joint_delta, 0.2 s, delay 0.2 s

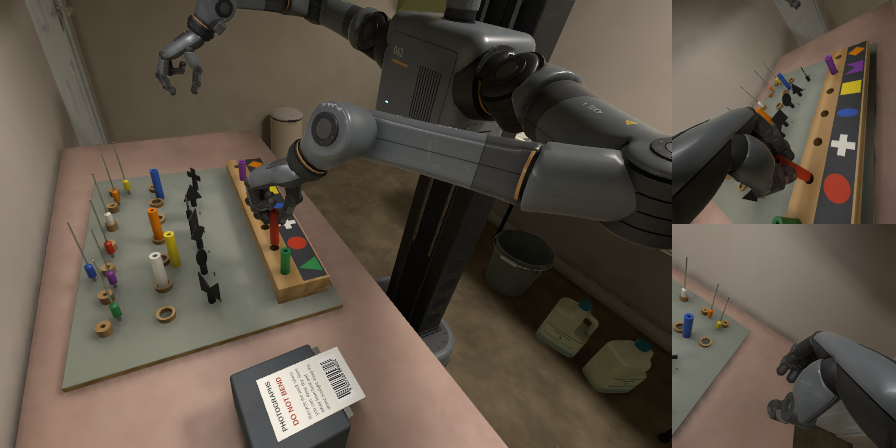R joints 27 96 -21 102 -98 59 -153, 558 -368 1021, 0 1 -100, 99 -10 0, 34, tips 16 21 123, 26 72 124, 6 73 125, -13 40 67. L joints 43 84 -52 140 63 -47 28, 473 127 945, 3 -2 -100, -69 72 -3, 7, tips 17 -33 123, 24 -57 124, 6 -57 124, -14 -43 56. Torso joints 625. Base. Camera 621 606 1315, -40 -69 -60, -90 43 10

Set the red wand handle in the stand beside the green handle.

R500501500500500500500501t500500500i500500500m500500500r500500500 L488497494503465506510493t503474489i499514494m500515492r500500500 B500500500
